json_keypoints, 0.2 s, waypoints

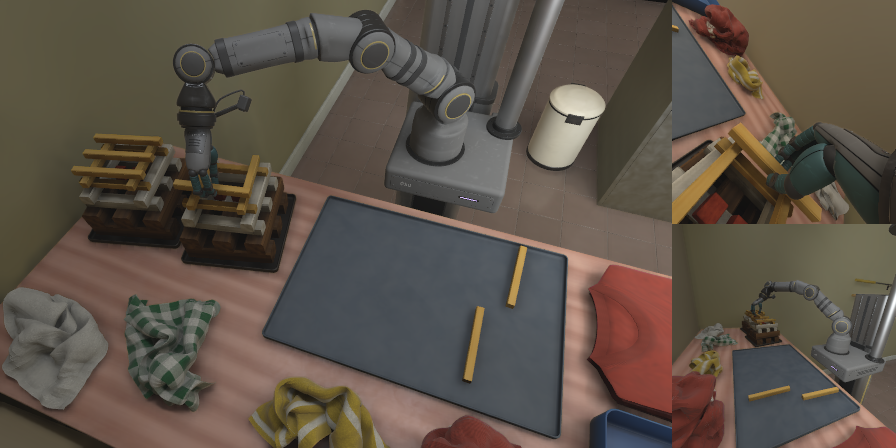R 483 -364 203, 0 0 -100, 98 21 0, 11, tips 13 26 104, 18 50 106, 4 50 106. Base. Camera 904 56 790, -56 -23 -80, -34 94 -3
{"arm": {"points": [483.1, -364.2, 323.0, 468.0, -367.3, 202.9, 498.7, -360.8, 203.0], "thumb": [12.6, 26.0, 104.2], "index": [17.6, 49.8, 105.7], "middle": [3.7, 50.1, 105.7]}, "base": [0.0, 0.0, 0.000]}

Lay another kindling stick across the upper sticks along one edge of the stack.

{"arm": {"points": [482.5, -363.1, 318.6, 473.0, -364.9, 198.6, 492.6, -360.8, 198.7], "thumb": [14.6, 38.0, 101.2], "index": [16.8, 41.5, 102.6], "middle": [3.8, 45.9, 104.1]}, "base": [-0.1, -0.1, 0.000]}
